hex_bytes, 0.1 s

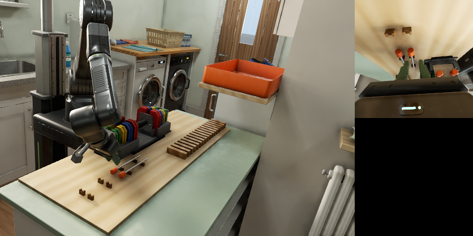R -154 500 854, 28 81 52, -87 -1 49, 27. Base. Camera 573, 5 35 94, 99 -14 0

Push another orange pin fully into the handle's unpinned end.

8167EC807800800800C23800800800
